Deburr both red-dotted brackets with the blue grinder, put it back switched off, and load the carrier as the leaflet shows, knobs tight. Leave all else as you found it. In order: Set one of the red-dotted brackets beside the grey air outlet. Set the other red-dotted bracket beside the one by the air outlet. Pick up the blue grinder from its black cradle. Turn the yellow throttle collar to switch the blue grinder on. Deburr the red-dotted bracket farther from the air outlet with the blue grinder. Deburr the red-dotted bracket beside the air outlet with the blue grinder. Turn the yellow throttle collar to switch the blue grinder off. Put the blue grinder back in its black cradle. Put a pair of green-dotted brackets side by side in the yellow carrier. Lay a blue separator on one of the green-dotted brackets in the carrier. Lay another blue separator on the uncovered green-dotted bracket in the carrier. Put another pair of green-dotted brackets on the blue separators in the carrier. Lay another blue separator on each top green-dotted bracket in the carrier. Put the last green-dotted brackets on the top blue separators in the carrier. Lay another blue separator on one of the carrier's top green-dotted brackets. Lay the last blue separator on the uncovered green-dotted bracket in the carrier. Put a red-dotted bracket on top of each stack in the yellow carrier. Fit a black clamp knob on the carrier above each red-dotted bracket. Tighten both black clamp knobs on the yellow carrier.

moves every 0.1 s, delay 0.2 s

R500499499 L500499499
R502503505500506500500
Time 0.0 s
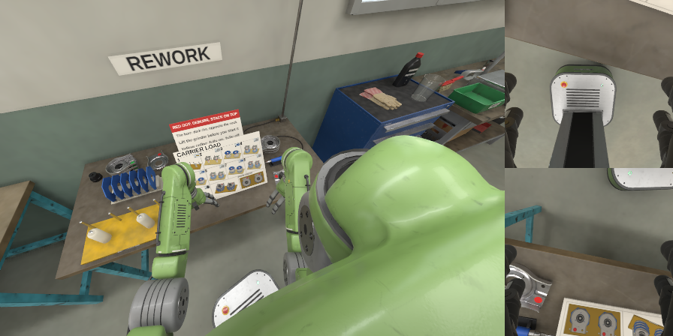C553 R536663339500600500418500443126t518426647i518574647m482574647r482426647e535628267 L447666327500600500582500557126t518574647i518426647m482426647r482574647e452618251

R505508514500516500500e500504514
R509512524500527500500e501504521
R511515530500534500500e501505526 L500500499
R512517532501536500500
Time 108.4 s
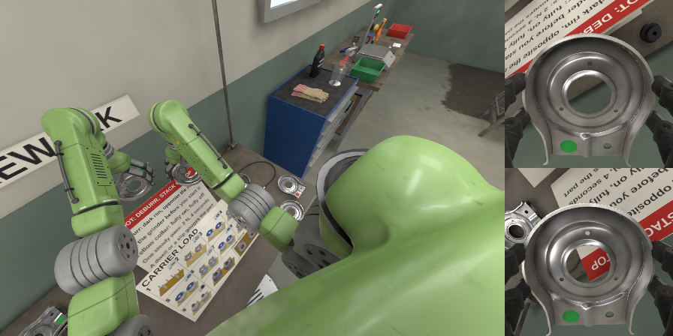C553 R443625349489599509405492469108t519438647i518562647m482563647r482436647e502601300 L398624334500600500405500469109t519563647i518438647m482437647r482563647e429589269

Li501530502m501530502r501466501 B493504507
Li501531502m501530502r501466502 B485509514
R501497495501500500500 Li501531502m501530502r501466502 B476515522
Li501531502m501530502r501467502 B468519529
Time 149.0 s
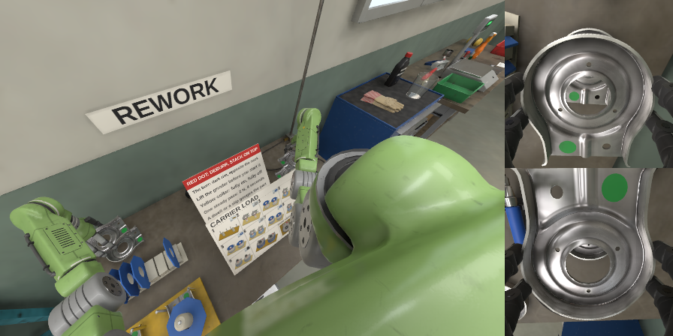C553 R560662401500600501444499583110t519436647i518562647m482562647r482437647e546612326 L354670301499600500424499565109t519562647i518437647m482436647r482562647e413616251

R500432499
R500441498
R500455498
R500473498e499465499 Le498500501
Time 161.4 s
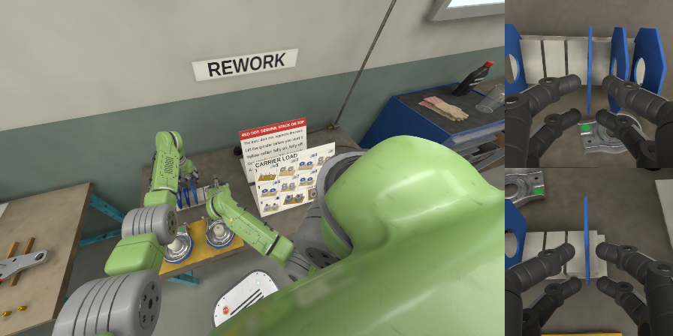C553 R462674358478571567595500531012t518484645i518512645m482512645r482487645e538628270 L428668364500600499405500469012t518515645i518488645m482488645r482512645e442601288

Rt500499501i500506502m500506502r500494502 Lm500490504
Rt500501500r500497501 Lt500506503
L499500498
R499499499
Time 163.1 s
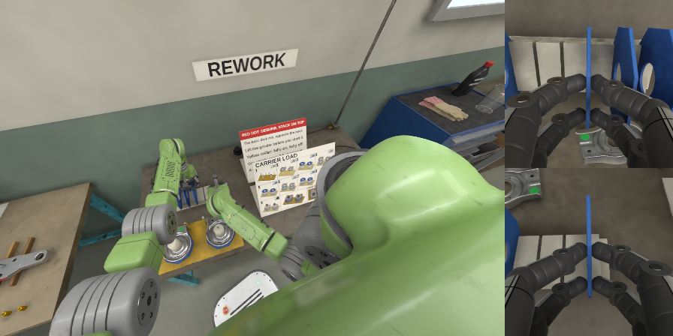C553 R460680363478571567595500531001t518492647i518510647m482509647r482491647e535630273 L428676364500600500405500469000t518507647i518491647m482491647r482508648e442601289

Rt500516492i500478489m500480489r500520489 Lm500525485r500475485
Rt500519490i500473485m500475486r500525486 L500499499
Lm500524486
Rr500523487
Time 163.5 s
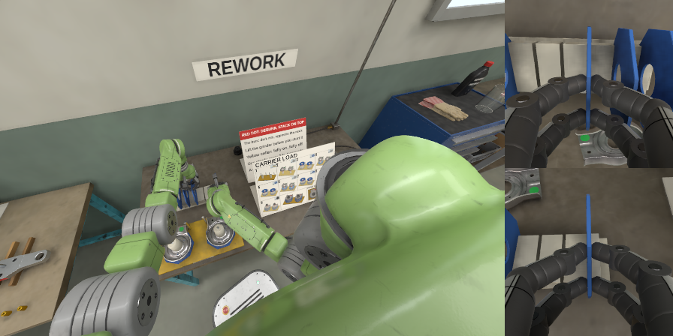C553 R460681363478571567595500531000t518494646i518508646m482507646r482493646e535630273 L428676364500600500405500469000t518506646i518492646m482493646r482507646e442601288

Rt500517491
hold
L500498498
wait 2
R500486499 L500485498
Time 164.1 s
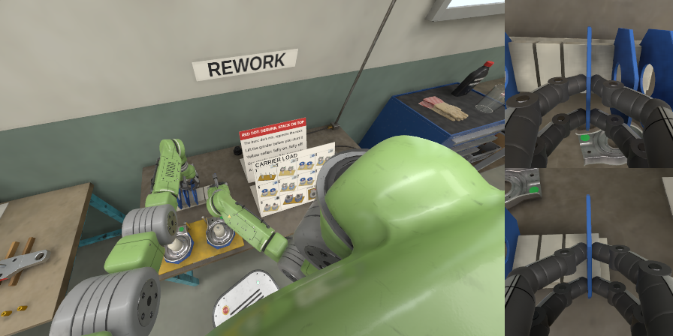C553 R460681363478571567595500531000t518494646i518508646m482507646r482493646e535630273 L428676364500600500405500469000t518506646i518492646m482493646r482507646e442601288

R500471499 L500470498
R500457498 L500458498
R500451498 L500453498
R500447499e496485503 L500448498e499490503
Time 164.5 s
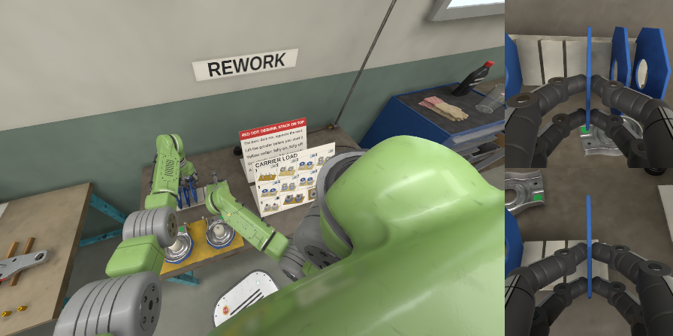C553 R460671362478571567595500531000t518494646i518508646m482507646r482493646e535628273 L428666363500600500405500469000t518506646i518492646m482493646r482507646e442602287

R500448499 L500448498
R500456499 L500455499
R499466499 L500465499
R499481500e495497504 L500480498e499485504
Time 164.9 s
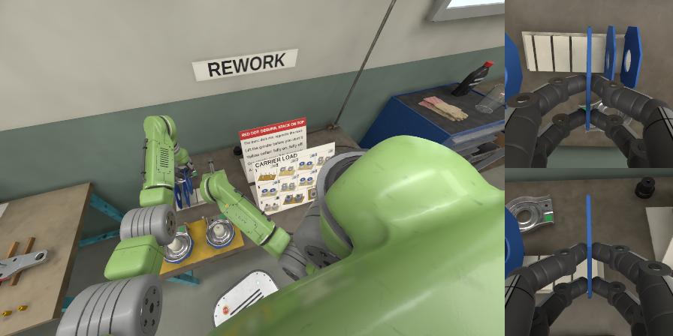C553 R460650363478571567595500531000t518494646i518508646m482507646r482493646e534622274 L428646364500600501405500469000t518506646i518492646m482493646r482507646e442598289

R500493499e498498501 Le499492502
hold
hold
R500499499501500500500 B499501500
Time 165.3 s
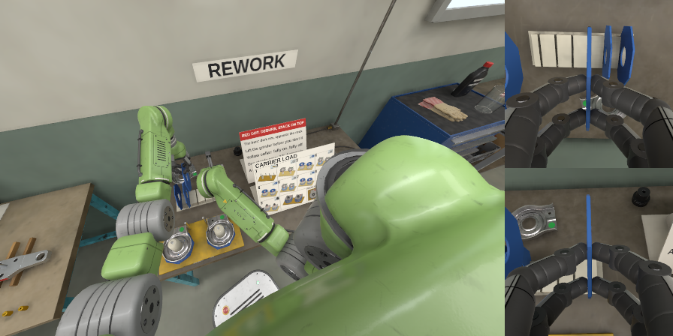C553 R460647363478571567595500531000t518494646i518508646m482507646r482493646e533621274 L428642363500600500405500469000t518506646i518492646m482493646r482507646e442596289

B495504496
L500498498 B486510490
B476518482
R500496493 B467526475
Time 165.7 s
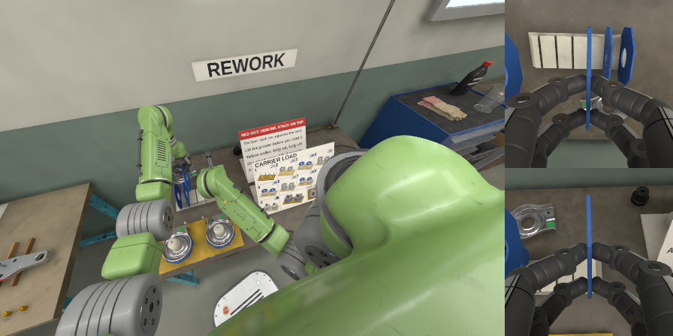C553 R461647362478571567595500531000t518494646i518508646m482507646r482493646e534621272 L428642363500600499405500469000t518506646i518492646m482493646r482507646e442596287

B459533469
B453537465
B449540462
B448541461
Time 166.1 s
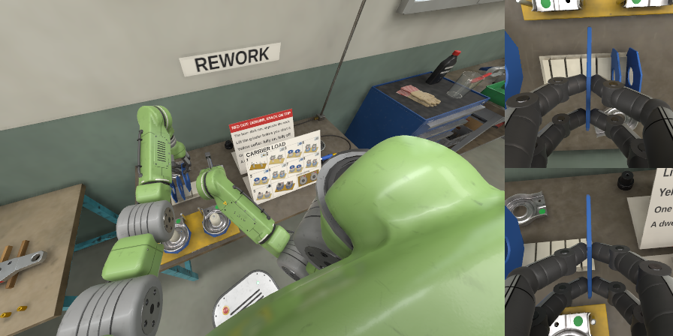C553 R460646361478571567595500531000t518494646i518508646m482507646r482493646e533621276 L428642362500600500405500469000t518506646i518492646m482493646r482507646e441596289

B449542461
B452540463
B455536466
B461530471
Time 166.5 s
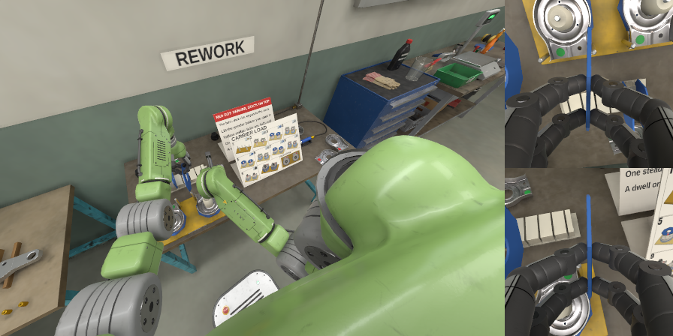C552 R460646363478570568595500531000t518494646i518508646m482507646r482493646e532622279 L428642364500600500405500469000t518506646i518492646m482493646r482507646e440596292

B469524476
B477518483
B487510491
hold
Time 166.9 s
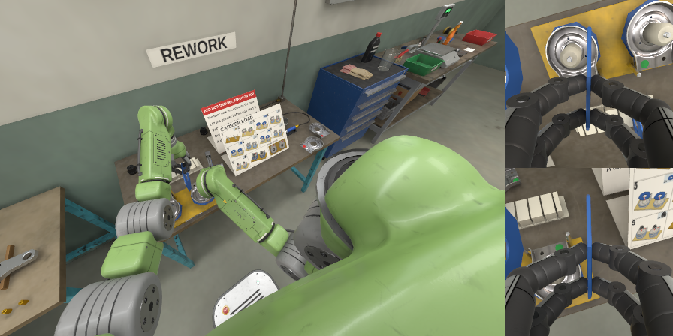C552 R460646364478570568595500531000t518494646i518508646m482507646r482493646e533622277 L428641365500600500405500469000t518506646i518492646m482493646r482507646e441595292

hold
hold
hold
hold
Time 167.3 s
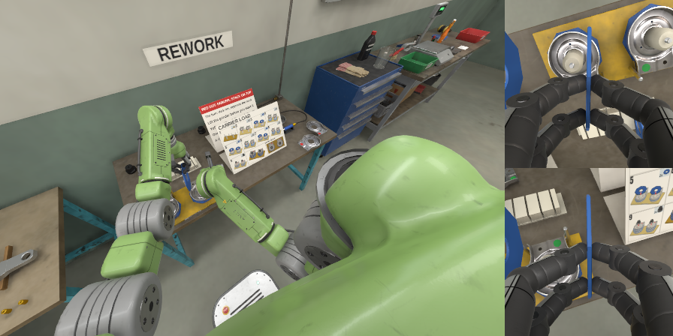C553 R460647363478571567595500531000t518494646i518508646m482507646r482493646e533622275 L428642364500600500405500469000t518506646i518492646m482493646r482507646e441595290

hold
hold
hold
hold
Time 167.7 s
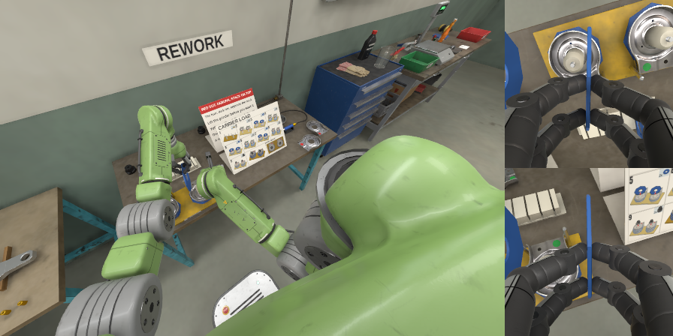C552 R460646363478570568595500531000t518494646i518508646m482507646r482493646e533622275 L428642364500600500405500469000t518506646i518492646m482493646r482507646e441596290

hold
R497504498505493496500 L497500493505506504500
R495509495510485492500 L494499485511512509500
R493513492515479488500 L492499479514516512500
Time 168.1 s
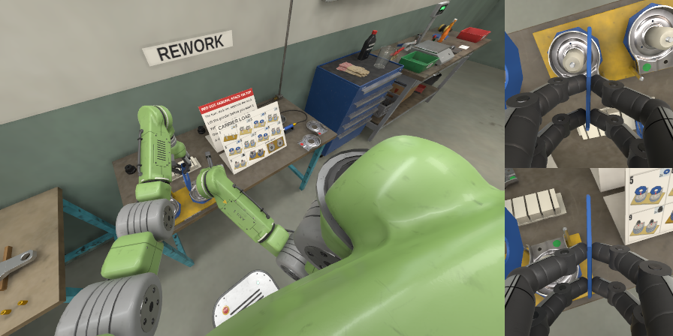C553 R460647362477570568594497534000t518494646i518508646m482507646r482493646e534622273 L427642363498600502404499472000t518506646i518492646m482493646r482507646e442598287

R492515492518476486500 L490498477515518514500
R490517493520476485500 L489500477515519517500
R490519494522476484500 L488502478515519519500
R489519495523477483500 L487504479514519520500
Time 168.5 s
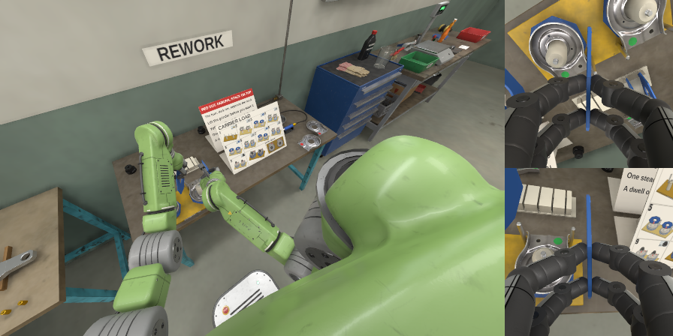C552 R456653361467558575576469558000t518494646i518508646m482507646r482493646e539625270 L423642356482595526402483494000t518506646i518492646m482493646r482507646e445616272

R489519495524478482500 L487505479512518521500
R489519495526480481500 L489508480511515521500
R490518494526482482500 L491510482510513520500
R491516494525485483500 L492512483509511518500
